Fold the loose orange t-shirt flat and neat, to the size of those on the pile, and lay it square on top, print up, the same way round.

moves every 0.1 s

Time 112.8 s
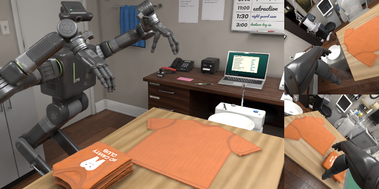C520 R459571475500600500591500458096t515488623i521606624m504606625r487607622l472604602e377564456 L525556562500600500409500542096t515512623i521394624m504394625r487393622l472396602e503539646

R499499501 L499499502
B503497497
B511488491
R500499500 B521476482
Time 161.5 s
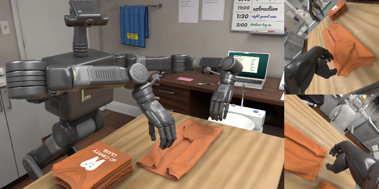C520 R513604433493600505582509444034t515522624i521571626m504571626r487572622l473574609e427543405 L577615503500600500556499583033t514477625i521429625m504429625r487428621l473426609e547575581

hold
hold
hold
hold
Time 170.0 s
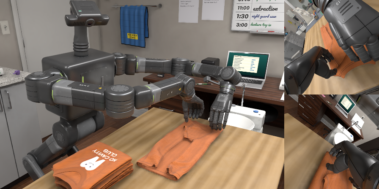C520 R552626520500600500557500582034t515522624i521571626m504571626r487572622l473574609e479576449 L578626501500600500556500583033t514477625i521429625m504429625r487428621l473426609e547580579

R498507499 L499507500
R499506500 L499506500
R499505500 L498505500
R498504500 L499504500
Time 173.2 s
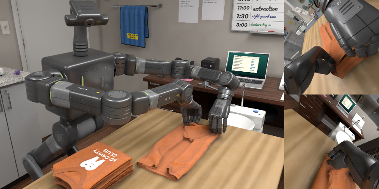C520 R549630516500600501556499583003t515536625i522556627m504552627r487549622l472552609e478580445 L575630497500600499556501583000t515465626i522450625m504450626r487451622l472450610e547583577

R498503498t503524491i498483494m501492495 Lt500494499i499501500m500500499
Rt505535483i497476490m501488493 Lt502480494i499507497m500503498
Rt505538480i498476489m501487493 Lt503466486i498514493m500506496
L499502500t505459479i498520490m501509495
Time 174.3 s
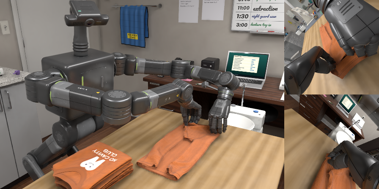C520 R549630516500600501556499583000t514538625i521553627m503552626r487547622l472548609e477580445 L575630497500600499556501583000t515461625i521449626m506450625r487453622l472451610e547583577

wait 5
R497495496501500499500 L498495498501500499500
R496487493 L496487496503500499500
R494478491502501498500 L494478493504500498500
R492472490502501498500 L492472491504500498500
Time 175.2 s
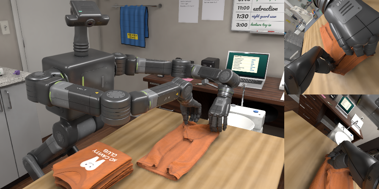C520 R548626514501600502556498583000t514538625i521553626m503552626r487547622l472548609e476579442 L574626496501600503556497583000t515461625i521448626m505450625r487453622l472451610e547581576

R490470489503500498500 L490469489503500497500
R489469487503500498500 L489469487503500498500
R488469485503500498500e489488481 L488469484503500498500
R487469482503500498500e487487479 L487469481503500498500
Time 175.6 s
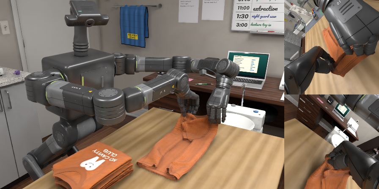C520 R544614509505600506556493582000t514538624i521553626m503552626r487547622l472548609e472574434 L571614491504600507556492582000t515461625i521448626m505450625r487453622l472451610e548575571

R485470479504500498500e484490477 L484470478503500497500e500480479
R482471476504500498500 L482471476504500497500e499480476
R481474474504500498500 L481474475504500498500e498482473
R481478474503500498500 L481478474503500498500e497485473
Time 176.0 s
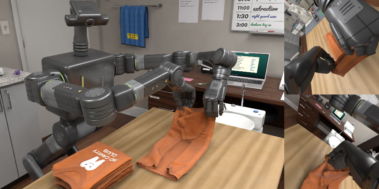C520 R538603500508599511556487582000t514538624i521553627m503552627r487547622l472548609e465571424 L564603482508599512556486582000t515461625i521448626m505450625r487453622l472451610e547567563

R481481474503500498500 L481482474503500498500
R481485475503500498500 L481485474502500498500i498523489
R482488475 L482488475502500498500
R483491476502500499500 L483489476502500498500
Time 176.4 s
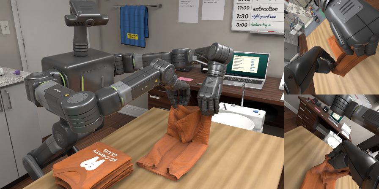C520 R531597490511598515556482581000t514538624i521553627m503552627r487547622l472548609e456571415 L557597471510598515555481581000t515460625i521448626m505450625r487453622l472451610e545562552

R484493479 L484492479
R487495483501500499500 L487495483501500499500
R492496490 L492497490
hold
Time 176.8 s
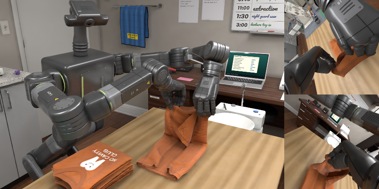C520 R527595483512598517555479581000t514538624i521553627m503552627r487547622l472548609e449572410 L552595464512598517555479581000t516460625i521448626m505450625r487453622l472451610e543560545

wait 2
L499499501
hold
R499499501
hold
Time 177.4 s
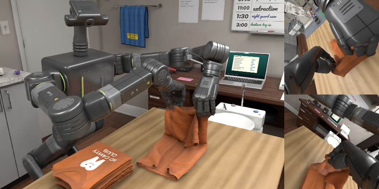C520 R527595483512598516555480581000t514538624i521553627m503552627r487547622l472548609e449572410 L552595464512598517555479581000t516460625i521448626m505450625r487453622l472451610e543561545

hold
hold
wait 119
R495499503500501499500e497496498 L493495500499502499500
R491499505499503497500 L487491499498503497500
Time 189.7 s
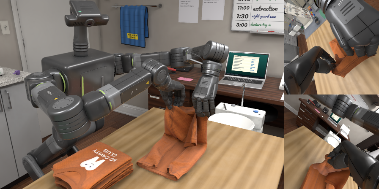C520 R526595483513598516556479580000t514538624i521553627m503552627r487547622l472548609e449572410 L551594464513598516556479580000t516460625i521448626m505450625r487453622l472451610e543560546

R488498508497505496500 L481487499497505496500
R486498510496506495500 L478486501497506496500e500490507
R486498512496506495500 L477486503496506495500e501491509
R486499513497506494500 L477486506496506495500e502494511
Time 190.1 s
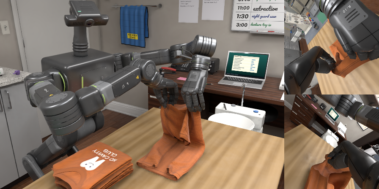C520 R521594487521597510561479577000t514538624i521553627m503552627r487547622l472548609e446568408 L543589464521597510561479577000t516460625i522448626m505450625r487453622l472451610e543557549

R487500514496507494500 L476486508495507495500e502495513
R489501514495507495500 L477486511495507495500
R491500516495507496500 L477486512495507495500
R492503516496507496500 L479491513496507496500
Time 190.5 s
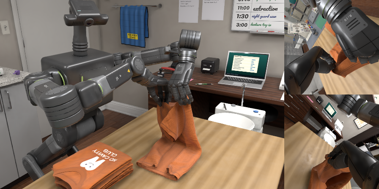C520 R517595493528596501567480572000t514538624i521553627m503552627r487547622l472548609e446563409 L534584468528596501567480572000t516460625i522448626m505450625r487453622l472451610e544555554

R494503514496506496500 L482492511496506496500
R496502511497504497500 L485493509497505497500
R497501507498502498500 L490496506
hold
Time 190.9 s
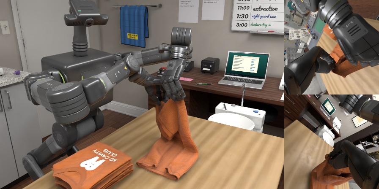C520 R516596496532595496570479569000t514538624i521553626m503552627r487547622l472548609e449562411 L530582471531595496570480568000t516459625i522448626m505450625r487453622l472451610e545555558

L499499500500500500500
hold
hold
hold
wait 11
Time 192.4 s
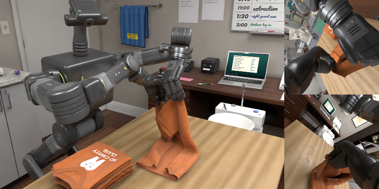C520 R516596496532595496569480569000t514538624i521553626m503552627r487547622l472548609e449562411 L530582471531595496570480568000t516459625i522448626m505450625r487453622l472451610e545555558

R491500493501500500500e490499494 L490502491501499500500
R483501486502499500500 L481506481502498500500
R477503478503497501500 L475511472503497500500
R475506473504496501500 L475514468503496500500e491496468
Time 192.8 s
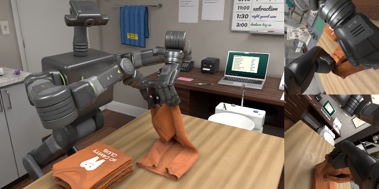C520 R510597490531595500568478570000t514538624i521553626m503552627r487547622l472548609e442563406 L523586463531595500568478570000t516459625i522448626m505450625r487453622l472451610e543554551

R477509469504496501500 L477519465504495501500
R480512466505495501500 L481523464504495501500
R483517464505495502500 L487530463505495502500
R485522462505494502500 L495535462505494502500
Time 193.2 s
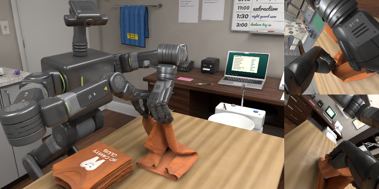C520 R502603476529595509564474573000t514538624i521553627m503552627r487547622l472548609e423570398 L516596448529595509563474573000t516459625i522448626m505450625r487453622l472451610e538555535

R490524463506494503500 L505538467505493502500
R497524464506493503500 L514537475505493502500
R505525467506493503500 L523535480505494503500e487517476
R510524470505493503500 L527533483505494503500
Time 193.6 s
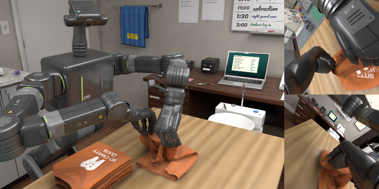C520 R501612463525595518558470575000t514538624i521553627m503552627r487547622l472548609e410579396 L521610438524595518558471576000t516459624i522448626m505450625r487453622l472451610e532563523

R510521475505494503500 L524528487505495502500
R507518480504495502500e501513502 L518523492505495501500
R503514486504497501500e500510502 L512517495504496501500
R502511490503498500500e500508502 L509512498503497501500
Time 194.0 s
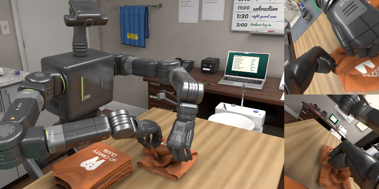C520 R504620454520594527554467577000t514538624i521553627m503552627r487547622l472548609e410585397 L529620434520594527553467578000t516459624i522448626m505450625r487453622l472451610e526568515

R501506496 L504506500
R501502499500499500500
hold
hold
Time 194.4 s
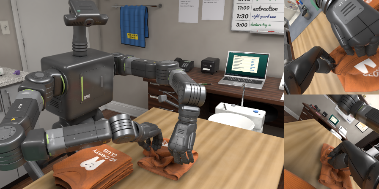C520 R504622453520594528553465577000t514538624i521553627m503552627r487547622l472548609e410587397 L530622433519594528553466578000t516459624i522448626m505450625r487453622l472451610e525569513

hold
hold
hold
R500499502 L501499503
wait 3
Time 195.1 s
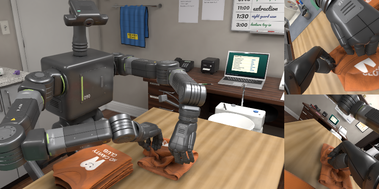C520 R504622453520594528553466577000t514538624i521553627m503552627r487547622l472548609e411587397 L530622434519594528553466578000t516459624i522448626m505450625r487453622l472451610e525569514

hold
hold
R497493507499501500500 L493491505499501499500
R493487513497502499500 L486484509497502499500
R490482519496503498500 L481477512496504498500
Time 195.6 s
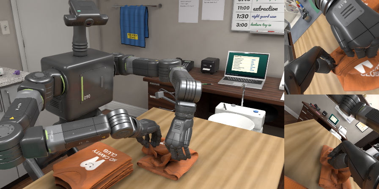C520 R503620455520594527554467577000t514538624i521553627m503552627r487547622l472548609e410585397 L528619435521594526554466577000t516459624i522448626m505450625r487453622l472451610e528568516

R490480522496504498500 L479476513495504498500
R491478524495505498500 L478474513495505498500
R493478525495505498500 L479473513495505498500
R496478526495505498500 L482471513495505498500e508484516
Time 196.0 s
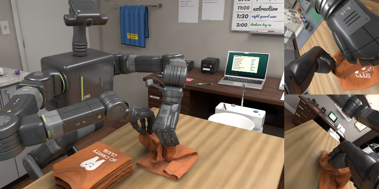C520 R500611465525595518558470576000t514538624i521553627m503552627r487547622l472548609e409579396 L519608440526595517558470576000t516459624i522448626m505450625r487453622l472451610e533563523

R499479527495505498500e515478500 L484470514495505498500e506483514
R503479529494505498500 L488469518495505499500e508484518
R507479530495505498500 L492468522495505499500
R510480532495505498500 L498466528495505499500
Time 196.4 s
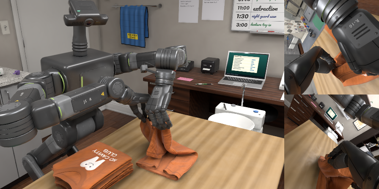C520 R501603475529595509563474574000t514538624i521553627m503552627r487547622l472548609e418570397 L515596447529595508563474573000t516459624i522448626m505450625r487453622l472451610e536556531

R511482533495506499500 L502469533495505499500
R512484533495506499500 L506473536495505499500
R512488533496505499500 L509479535496505499500
R514492530496504499500 L514485532496504500500e510497533
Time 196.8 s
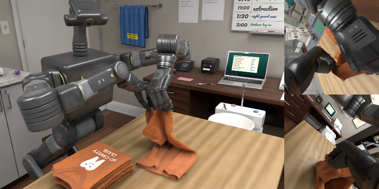C520 R507598488530595500568478570000t514538624i521553627m503552627r487547622l472548609e434563402 L518586460531595500568478570000t516459624i522448626m505450625r487453622l472451610e541554545

R516495526497503500500 L518489528497503501500
R519496522497502501500 L523492526497502501500
R522497519497501501500 L526494524498502501500
R522498515497502501500 L528495521498501501500
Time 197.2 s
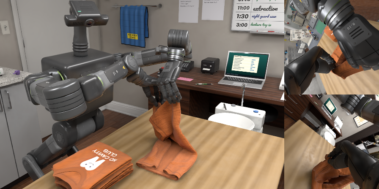C520 R515597496529596495570482570000t514538624i521553626m503552627r487547622l472548609e447559410 L527583470529595495570482569000t516459624i522448626m505450625r487453622l472451610e545555557

R521498513e521491518 L529496519498501501500
R519498511498501500500e518493516 L527497516
R516498509498501500500 L523498513499501501500
R510499505 L514498508
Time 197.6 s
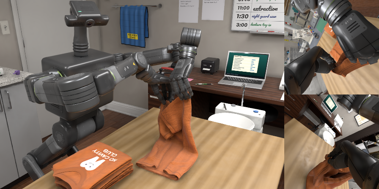C520 R523597500528596492571485569000t514538624i521553626m503552627r487547622l472548609e455557417 L538583476528596492571485569000t516459624i522448626m505450625r487453622l472451610e546558565

hold
hold
hold
hold
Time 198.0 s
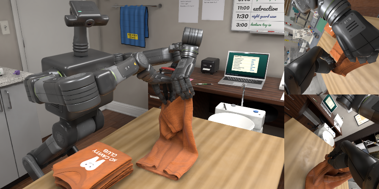C520 R523597500528596492571485569000t514538624i521553626m503552627r487547622l472548609e456557417 L539582476528596492571485569000t516459624i522448626m505450625r487453622l472451610e546558566

hold
R498499500 L498500498
R497498499
hold
hold
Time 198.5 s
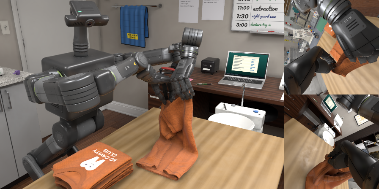C520 R523596500528596492571485568000t514538624i521553626m503552627r487547622l472548609e456557417 L539583476528596492571485569000t516459624i522448626m505450625r487453622l472451610e546559565

hold
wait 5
R505500501501499502500 L508502502500499501500
R511501502501498503500 L519506505501498502500
R517502503502497504500 L528510507502497504500
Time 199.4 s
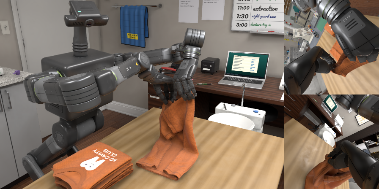C520 R524597500527596493571485569000t514538624i521553626m503552627r487547622l472548609e457557418 L541583476527596493571485569000t516459624i522448626m505450625r487453622l472451610e547560566

R519503504502496504500 L530512508502496505500e501506504
R519504505502495505500 L530515510502495505500
R518505506502495505500 L530516511502495505500
R518507507502495506500 L529519512502495505500
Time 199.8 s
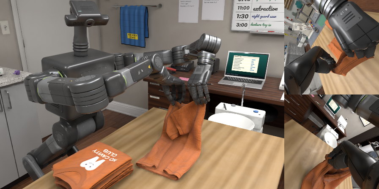C520 R533599502519598497567489573000t514538624i521553626m503552627r487547622l472548609e462560422 L555590480520598497567489573000t516459624i522448626m505450625r487453622l472451610e547563568

R519509508502495506500 L528521513502495506500
R519511509502494506500 L526524514502494506500
R517513510502494506500 L523526514502494506500
R515516511502494506500 L520527514502494506500
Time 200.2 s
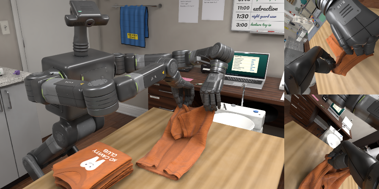C520 R541604506510599501562493578000t514538624i521553626m503552627r487547622l472548609e469565429 L566600486511599501562492578000t516459624i522448626m505450625r487453622l472451610e548569570

R513518513501495506500 L517527516501494506500e500511509
R512521516500496506500 L513528518500495505500
R510524519498497504500 L511527520498497504500
R508525519498498503500e513509524 L509527519498499503500
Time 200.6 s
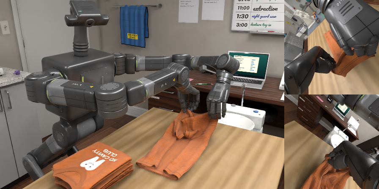C520 R546613513502600502557497582000t514538624i521553626m503552627r487547622l472548609e475571439 L572612493503600502557497582000t515459624i522448626m505450625r487453622l472451610e547574575

R507523517498499502500 L508524516498499503500
R507520513 L506520512
R506518511 L505517510
R504515508 L504514509
